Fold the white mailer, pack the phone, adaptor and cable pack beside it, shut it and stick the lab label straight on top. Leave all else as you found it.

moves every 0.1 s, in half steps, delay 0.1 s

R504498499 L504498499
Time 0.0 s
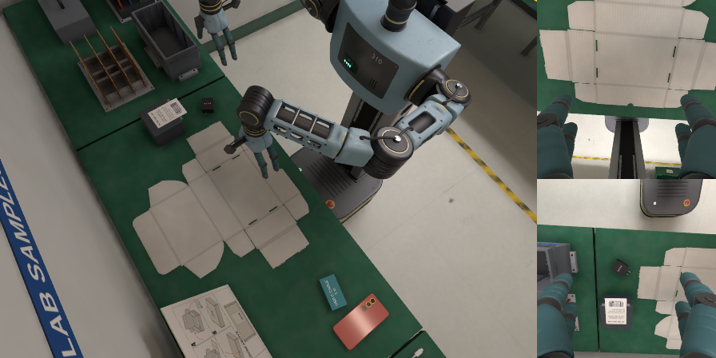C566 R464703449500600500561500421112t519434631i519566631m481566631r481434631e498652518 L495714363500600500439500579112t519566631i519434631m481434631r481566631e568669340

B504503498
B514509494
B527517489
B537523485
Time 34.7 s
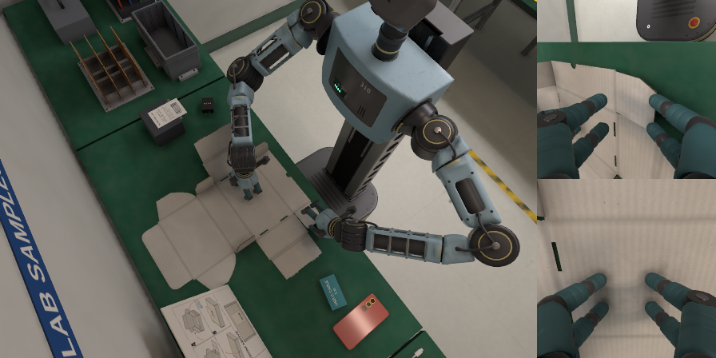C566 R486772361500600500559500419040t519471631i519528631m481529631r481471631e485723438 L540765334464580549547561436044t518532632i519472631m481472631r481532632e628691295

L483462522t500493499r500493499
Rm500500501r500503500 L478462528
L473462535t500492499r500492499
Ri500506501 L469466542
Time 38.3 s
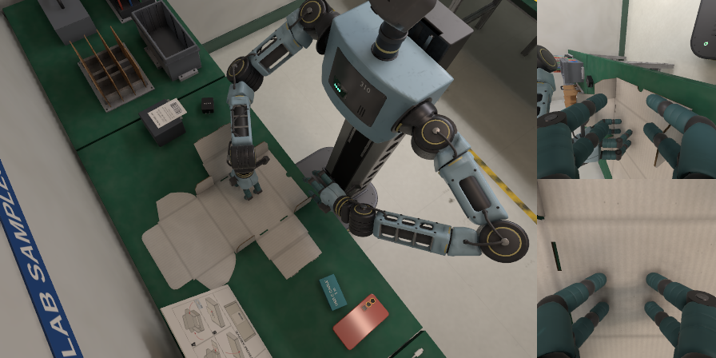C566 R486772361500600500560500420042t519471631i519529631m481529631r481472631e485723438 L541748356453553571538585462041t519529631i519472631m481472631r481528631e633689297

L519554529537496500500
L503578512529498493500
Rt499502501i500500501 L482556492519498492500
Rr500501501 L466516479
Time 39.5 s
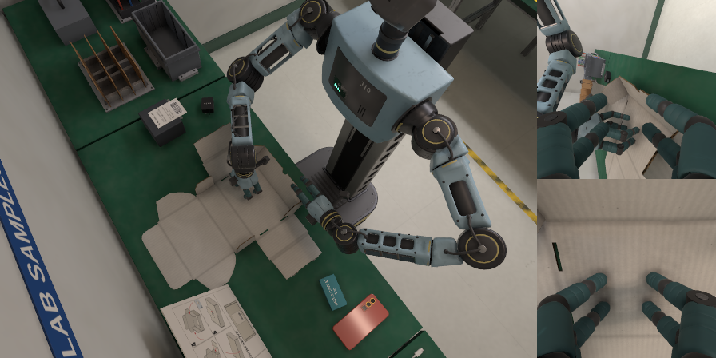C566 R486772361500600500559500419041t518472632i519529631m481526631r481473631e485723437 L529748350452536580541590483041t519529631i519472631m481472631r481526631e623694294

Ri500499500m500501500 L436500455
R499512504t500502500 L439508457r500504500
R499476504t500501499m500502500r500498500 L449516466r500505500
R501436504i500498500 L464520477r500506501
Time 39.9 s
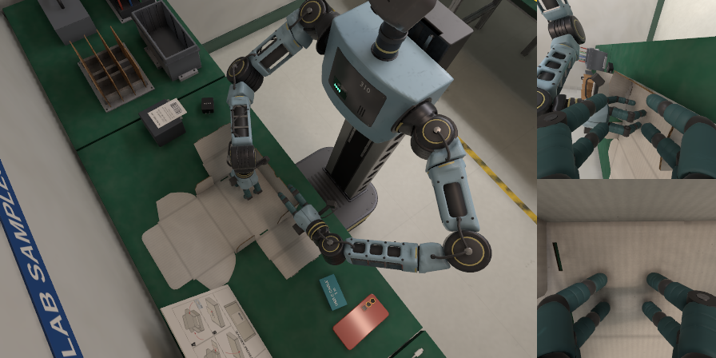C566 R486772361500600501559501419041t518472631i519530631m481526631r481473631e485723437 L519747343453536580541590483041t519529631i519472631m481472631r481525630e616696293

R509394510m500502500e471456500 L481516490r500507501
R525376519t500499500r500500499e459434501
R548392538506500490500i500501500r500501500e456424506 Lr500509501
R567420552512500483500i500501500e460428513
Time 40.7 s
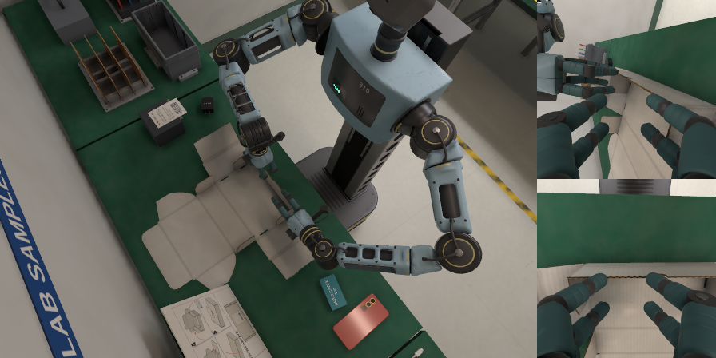C566 R500751371506600505559500419040t518472631i519529631m481528631r481472631e475708441 L516749341452537580540590483041t519529631i519472631m481472631r481525630e612697292

R503602505e510532510
R498606500e513536505 L500506500r500514502
R496588499501500496500
R496566499503500493500 Lr500515502
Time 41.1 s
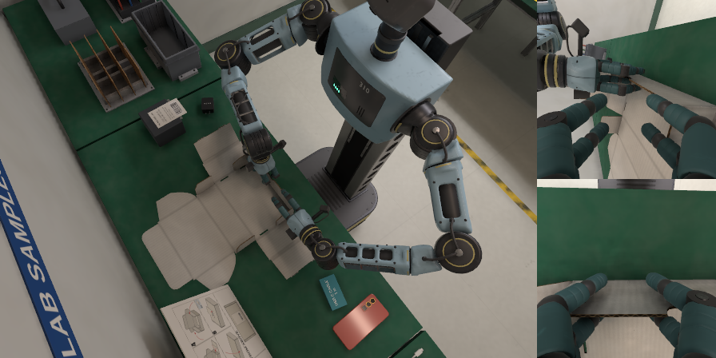C566 R501767373508599507559501419040t518472631i519529631m481528631r481472631e476711443 L516749341452537580541590483041t519529631i519472631m481472631r481525631e612697292

R498538498 Lr500515501
Lr500515501
R498516500502500498500
Rm500501501 Lr500515500
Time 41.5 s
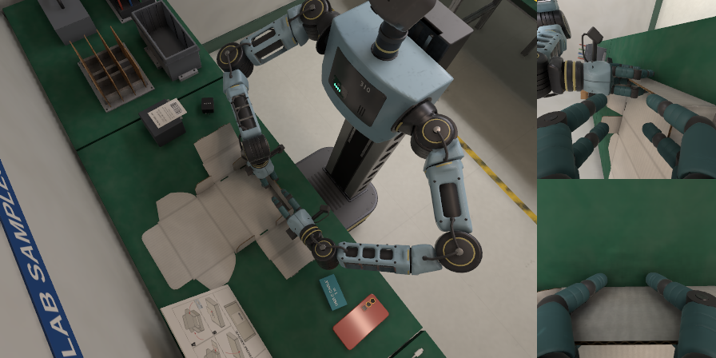C566 R501772372510599507559500419041t518472631i519529631m481527630r481471630e477713442 L516749341452537580540590482041t519529631i519472631m481472631r481527631e611697292

Rt500499501i500499500 Lr500516500
hold
R496516501505500495500m500502502 L495496497497500505500
R496516501508500490500r500501501 L490474492489500517500r500517500
R496514499509500488500t500501500 L470466476481500527500
L441472456477500532500r500507500
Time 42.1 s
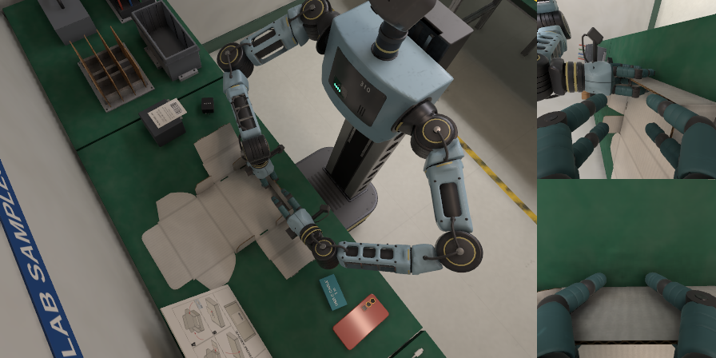C566 R501772372511599508559500419041t518471632i519528631m481528630r481471630e478714442 L515748340451537579537591480041t519529631i519472631m481472631r481534631e612697292

R496516501r500501502 L414484440475500534500r500492500
Ri500501500m500503502 L400494429475500534500r500488500
R496516501506498492500t500501499 L394498424475500534500r500489500e425516503
Rm500503502 L394500422475498534500r500493500
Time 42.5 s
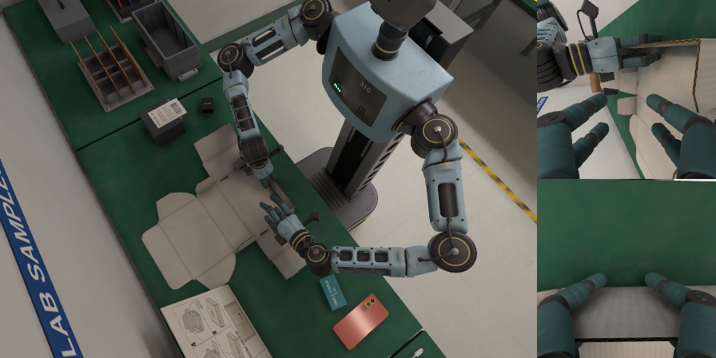C566 R501772372512599509559500419040t518471632i519528631m481527631r481472631e478714442 L504744332445538574519593468041t519529631i519472631m481472631r481535631e606698292

L392500422475498534500
Rm500504502 L392500422475498534500
L397512427473498535500
Rt501499500r500501501 L409534435473496535500
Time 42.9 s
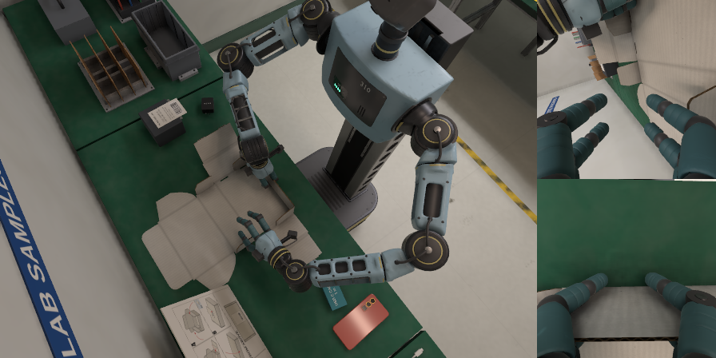C566 R501772372512599509559500419039t518473631i519528631m481527631r481471631e478714442 L486743319438536570501589455041t519529631i519472631m481472631r481529631e592702294

L431566450473496535500
L458596471473496535500
Ri500501500m500505502 L488590492478496528500
Rt500499501 L515552511
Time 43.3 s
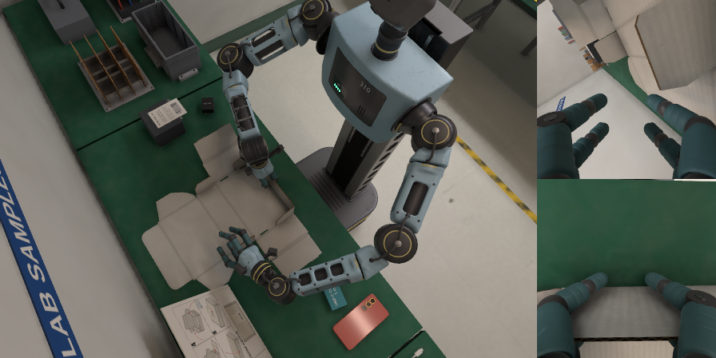C566 R501771372512599509559500419039t519472631i519528631m481527631r481472631e478714442 L474752310430532564483580443041t519529631i519472631m481472631r481529631e579709300

Rt499498501 L529506520494498508500
L534476523
Rm500506501 L532462523
Ri500501500 L535460529500500500500t500498500
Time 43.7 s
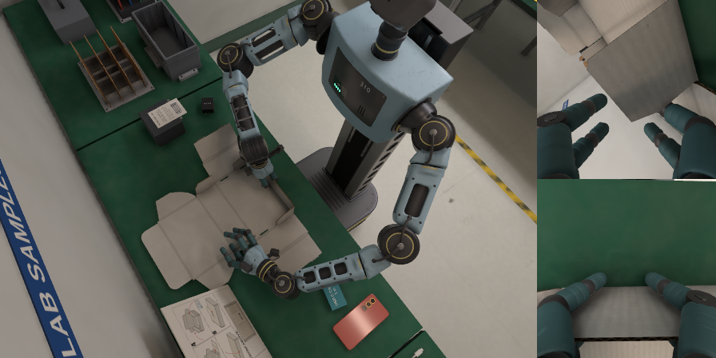C566 R501771372512599509559500419041t519471632i519528631m481527631r481472631e478714442 L477756312427530561478575437042t518530631i519472631m481472631r481529631e585712300

L540462532500500500500
L545468535498500502500t501496499
Rt500500499 L547474536
L550482538500502502500t501496499
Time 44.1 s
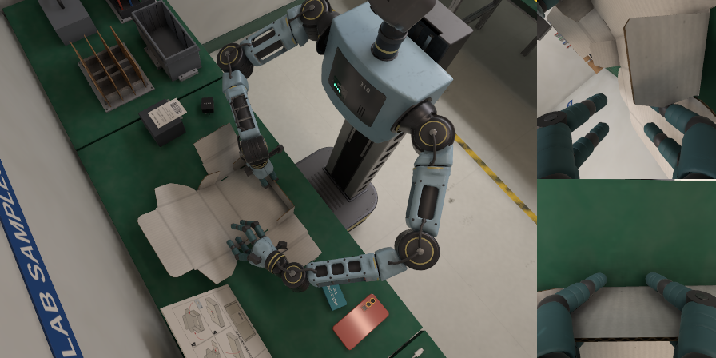C566 R501772372512599509559500419041t518471632i519528631m481528631r481472631e478713442 L483749316426530561477574436043t518530631i519472631m481472631r481529631e595709296

Rm500506502 L550490538t501496500
L550496540503502497500t501497500
L550502540506500492500
Rm500507502 L550508538513500485500
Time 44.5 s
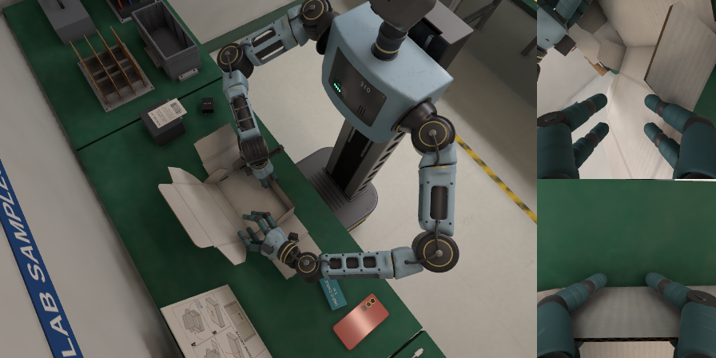C566 R501772372512599509559500419041t518472631i519528631m481528631r481472631e478713442 L491746322426530561476573436038t519526631i519472631m481472631r481529631e604706294

L542514531519500475500t501501500
L527518520523500468500t500502500
L512518509526502463500t500503500
L502516502530502460500t500504501
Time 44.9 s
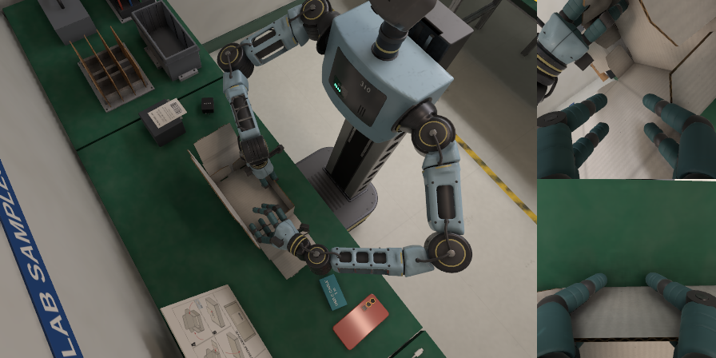C566 R501772372512599509559500419041t518472631i519528631m481528631r481472631e478714442 L499747328429533563485580442037t519525631i519472631m481472631r481529631e609704294

Rt500500501 L498514498530502460500
Rm500508502 L496512499530500460500t500504501
L500512502530500460500t500504500e470488496
L510512510530500460500t500504500
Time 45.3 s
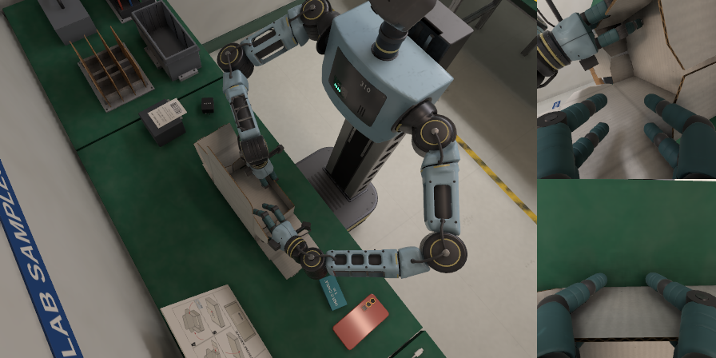C566 R501772372512599509559500419041t518472631i519528631m481528631r481472631e478713442 L499749328437536569503590456039t519527631i519472631m481472631r481529631e605702293

L522512517525500466500t500504500
L532510525
L535512527t500499500r500505500
Ri500501499m500508502 L530514522
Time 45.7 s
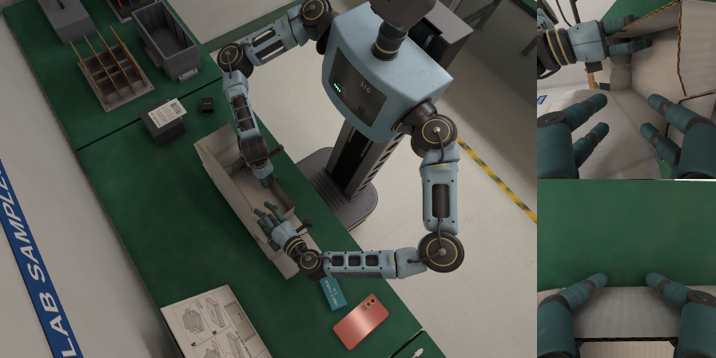C566 R501772372512599509559500419041t518472632i519529631m481528631r481472631e478714442 L502750331444538574520593468043t519530631i519472631m481472631r481524631e603700292

Rt500499499 L520516516t500498500r500507500
Lr500508501
Rm500509502 Lr500509501
Rr500500501 Lr500510501
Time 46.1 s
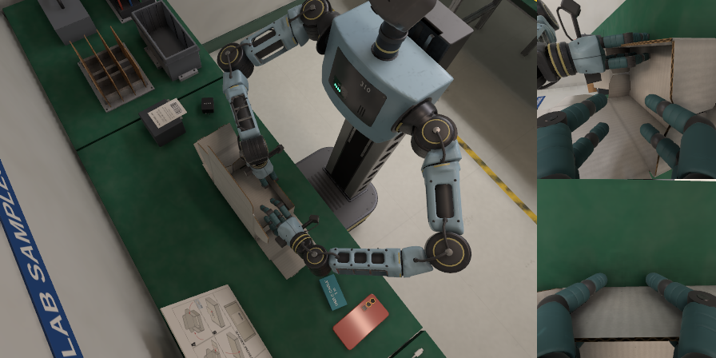C566 R501772372512599509559500419041t518472631i519529630m481528631r481472631e478714442 L506751333444538574521593469039t518527631i519472631m481472631r481524630e607700292

Ri500500501 L501510504t500503501r500511502
Rt501499500 Lt500504501r500511502
R498514500505498493500t500504501i500497501m500500502r500505501 Lr500512502
R500504502502498498500t500504500i500495500m500497500r500505500 Lt501505500r500512501
R501486504498498502500t500505500i500495500m500495500 Lr500513501
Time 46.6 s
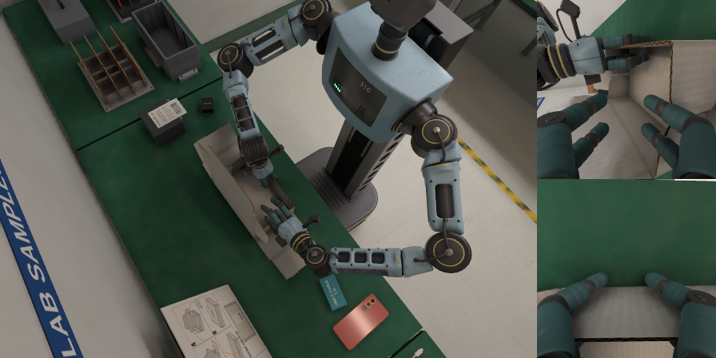C566 R501771372512599508559500419038t519473631i519527631m481528631r481472631e478714442 L507751334445538574521592468038t518526631i519472631m481472631r481525630e607700292

R503454503497498505500t500505500i500495500r500506500 L500510502t501505500
R505416503497500505500i500495500m500495500r500506500 Lt501506501r500515502
R505392505t500505499i500491498m500491498r500509498 Lt501507501r500516502
R499386506t500517494i500475490m500474490r500526490 Lr500516502
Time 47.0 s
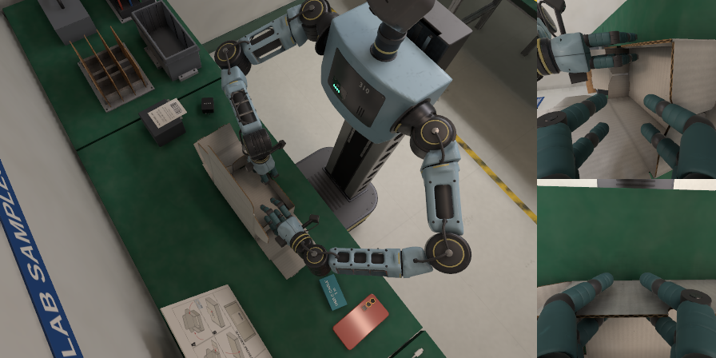C566 R501763373508599506559500419026t519479631i519521631m481523631r481478631e476712443 L507751334445538574522592469038t519526631i519472631m481472631r481525631e607700292

R473392516t499500500i500500501m500499500r500501500 Lt500507501r500516501
R443402529500500498500t500496502i500506502r500494502e475440534 Lt500507501r500516501
R416420546490500494500e472436574 Lt500507501r500517501
R402438557482500492500e477450608 Lt500508501
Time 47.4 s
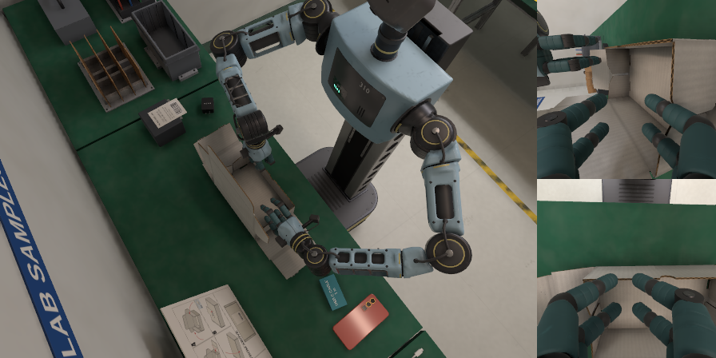C566 R496746376508600505559499419018t518482631i519516630m481516630r481484630e473704445 L507751333445538574522592469039t519527631i519472631m481472631r481526631e607699292

R396458567471500488500e491472631 Lr500517501
R397474569464502486500e507492640 Lr500517501
R399486570461502482500e521504637 Lr500517500
R401492572459502483500 L500512502504500499500r500518500
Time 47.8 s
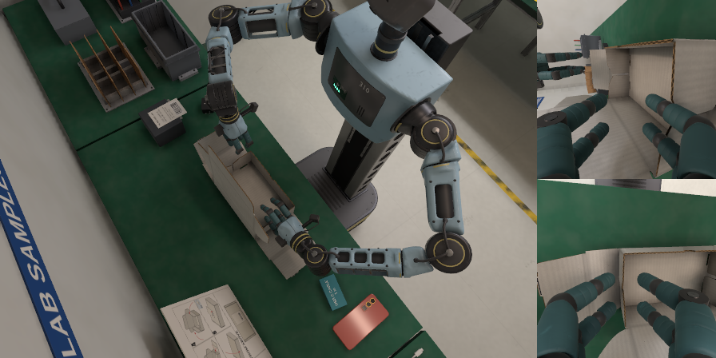C566 R479739386516598488558481421023t519480631i519519631m481520631r481480631e471698464 L507751334445539574522592468040t519528631i519472631m481472631r481527631e607699292

R411502576459502481500
R424512579461502480500 Lt500507500
R439526584462502478500
R452536587462502476500
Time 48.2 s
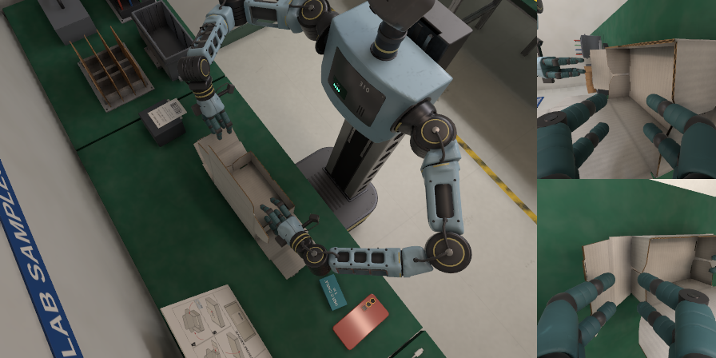C566 R465739398527590466554456428023t519480631i519520631m481520631r481480631e477698485 L506751334445538574522592469041t519529631i519472631m481472631r481528631e607699292

R463544589463502474500
R472550582466500475500 Lr500518500
R488564548476500483500
R508578506
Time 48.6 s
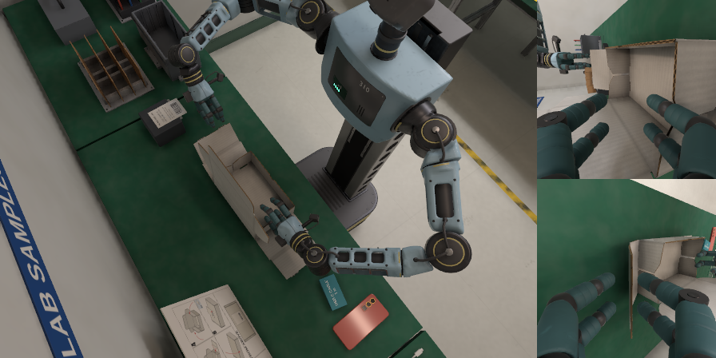C566 R459746412539576448545435439023t519480631i519520631m481520631r481480631e484696499 L506751334445539574522592469041t519529631i519472631m481472631r481528631e607699292

R527572467 Lt500505501
R543550445 Lr500518501
R549510436
R552476433i500501500 Lr500518501
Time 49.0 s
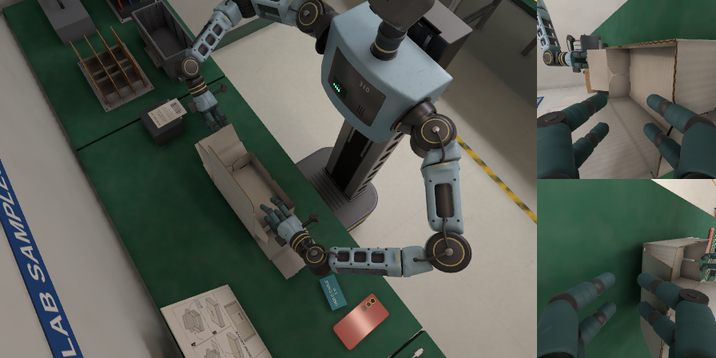C566 R464757407541573445543432441023t519480631i519520631m481520631r481480631e485700498 L506751334445539574522592469041t518529631i519472631m481472631r481528631e607699292

R552460431500502502500e485500479 Lt501504500
R553460428503502503500
R556468424508500506500
R558480423510500508500
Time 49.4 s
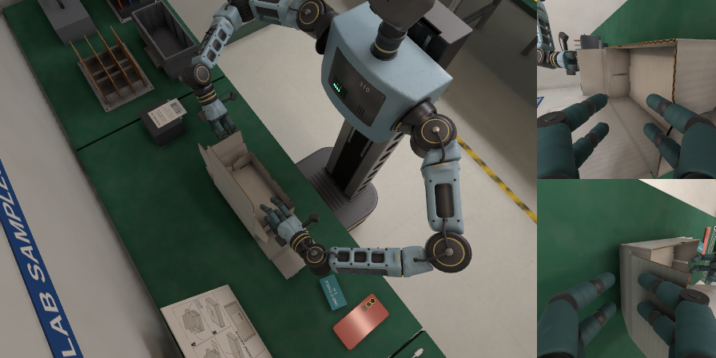C566 R472751396540574446544433440024t519480631i519520631m481520631r481480631e483702494 L506751334445539574522592468041t519529631i519472631m481472631r481528631e607699292

R554492430517500512500
R544502441522500517500
R531508458530500522500i500501501 Lt500505501r500519501
R520512473532500525500m500502501
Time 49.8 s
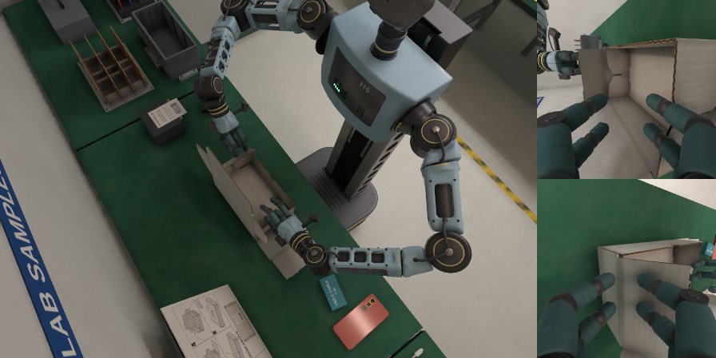C566 R480750385534582454549443434023t519480631i519519630m481519630r481480631e479704486 L506751334445539574522592468041t519528631i519472631m481472631r481528631e607699292

R514518480535500527500i500502501m500502501
R511522485537500526500m500503501 Lt499504500
R509528488537500528500i500503501
R508532490537500528500
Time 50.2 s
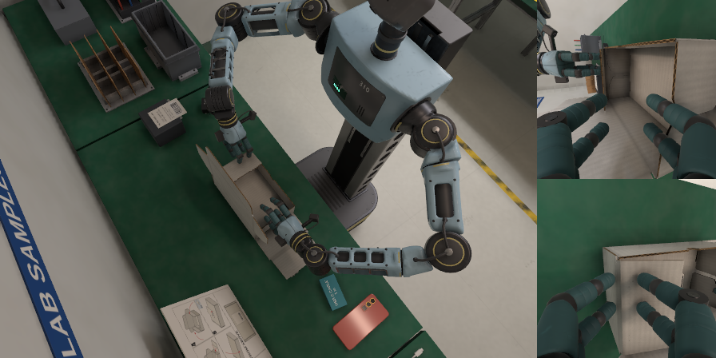C566 R482753382521594472556465425023t519480631i519519631m481520631r481480631e475705475 L506751334445538574522592469041t518528631i519472631m481472631r481528631e607699292

R506536490537500528500e487496425 L502514500
R505542493537500526500
R503552495532500523500m500500501 Lr500520500
R502558498524500517500m500499500
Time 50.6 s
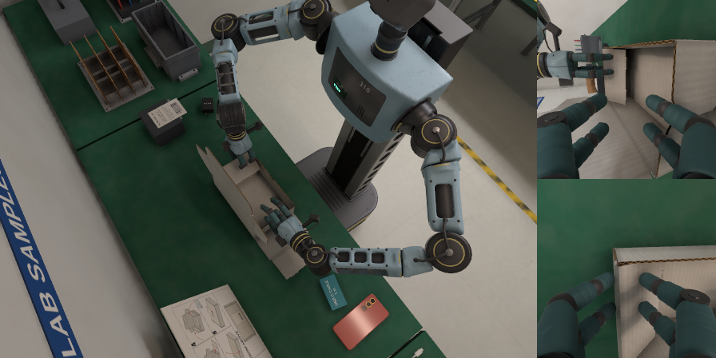C566 R483759381506599492559490420025t519480632i519521631m481521631r481480631e473705463 L507751334445538574522592469040t518528631i519472631m481472631r481528631e607699292

R500546500515500511500t500500499 Lt501505501
hold
Ri500499500
R500504502m500498500
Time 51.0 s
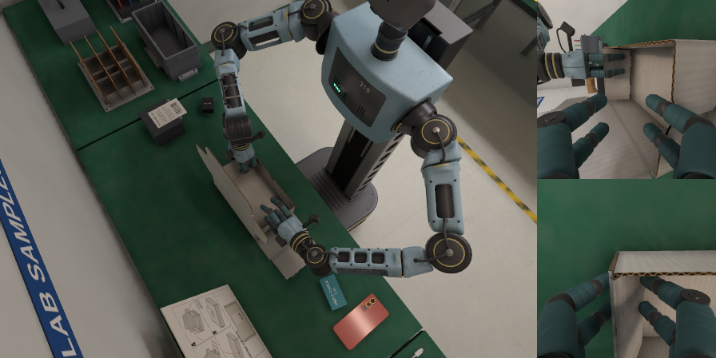C566 R483765381500600500560500420026t519480631i519522632m481521631r481480631e473707456 L507751334445538574522592469040t518528631i519472631m481472631r481528631e607699292

Ri500498500 Lr500521500
hold
Rt500504501m500499500r500505500
R498502502
